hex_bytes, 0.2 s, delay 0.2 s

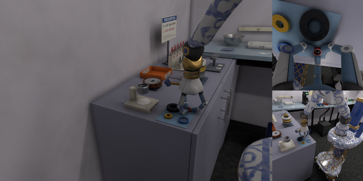R 193 408 668, 0 100 -1, 78 0 62, 20, tips 0 -19 132, 16 9 132, -15 9 132. Base. Camera 410, -2 42 91, 100 5 0

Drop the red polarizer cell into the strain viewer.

8157F3754800800800FB68007FF80F8027FB80D7F480480C800800800
